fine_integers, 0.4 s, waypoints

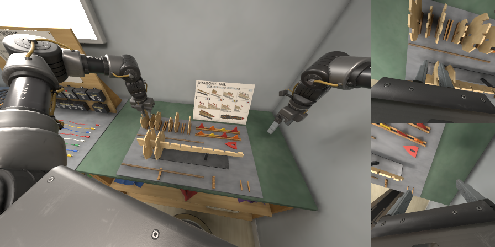R 640 -260 284, 0 0 -100, 71 -70 0, 110. L 537 415 231, 8 2 -100, 20 -98 0, 26. Base. Camera 125 27 728, 63 23 -74, 34 -94 0
64017,-25955,28450,-28994,-12079,-38,11000,53678,41488,23066,-31158,-3104,-1282,2581,0,0,0

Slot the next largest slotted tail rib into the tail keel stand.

64020,-25923,28484,-28994,-12080,-33,11000,62117,51805,19963,-31042,-3091,-2357,2581,-7,0,-5
